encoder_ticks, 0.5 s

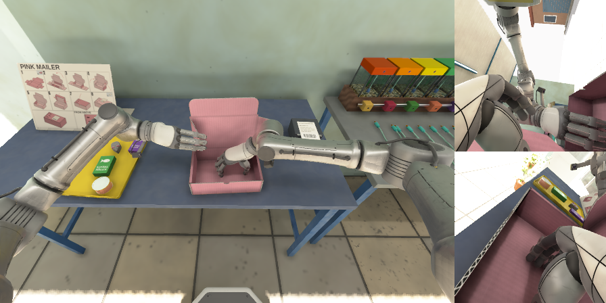R joints 57 42 -74 106 76 -44 -19, 568 -22 18, 4 2 -100, 4 100 2, 76, tips 11 4 133, 26 96 136, 7 96 135, -11 97 132. L joints 32 45 -23 101 129 -65 -113, 582 103 169, 35 -78 -51, 64 60 -48, 58, tips 12 -12 134, 25 -86 136, 6 -86 135, -11 -86 131. Torso joints 733. Base. Head 0 48. Camera 131 2 631, 67 0 -74, 0 -100 0
2698,2531,1206,3254,2909,1542,1836,76,11,4,133,26,96,136,7,96,135,-11,97,132,2407,2563,1781,3195,3517,1309,766,58,12,-12,134,25,-86,136,6,-86,135,-11,-86,131,733,0,0,2048,2048,2593

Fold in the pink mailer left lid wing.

2697,2531,1204,3254,2904,1540,1840,56,12,22,133,25,86,136,6,89,134,-11,88,132,2424,2568,1756,3202,3503,1342,800,48,14,-21,133,25,-86,136,6,-86,135,-11,-86,131,733,0,0,2048,2050,2593
